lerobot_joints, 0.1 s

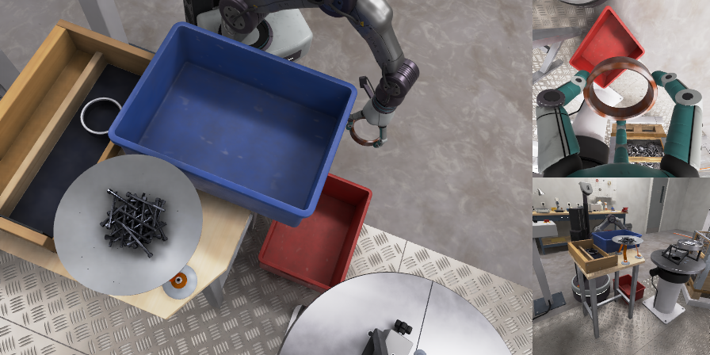R joints -30 41 93 45 -30, 405 209 654, 0 -1 -100, 50 87 0, 80, tips 0 -48 123, 40 23 123, -40 23 123. Torso joints 363. Camera 753 -310 1647, -30 20 -93, 40 91 7
{"j1.pos": -30.3, "j2.pos": 41.0, "j3.pos": 93.5, "j4.pos": 45.4, "j5.pos": -29.6, "grip.pos": 67, "thumb_x.pos": 0.0, "thumb_y.pos": -48.3, "thumb_z.pos": 123.4, "index_x.pos": 40.3, "index_y.pos": 23.3, "index_z.pos": 122.9, "middle_x.pos": -39.7, "middle_y.pos": 22.9, "middle_z.pos": 122.8, "t1.pos": 362.8}

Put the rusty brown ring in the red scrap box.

{"j1.pos": -30.3, "j2.pos": 40.4, "j3.pos": 93.2, "j4.pos": 46.3, "j5.pos": -29.6, "grip.pos": 55, "thumb_x.pos": 0.0, "thumb_y.pos": -27.1, "thumb_z.pos": 121.2, "index_x.pos": 7.3, "index_y.pos": 6.3, "index_z.pos": 113.9, "middle_x.pos": -6.7, "middle_y.pos": 6.9, "middle_z.pos": 113.8, "t1.pos": 338.2}
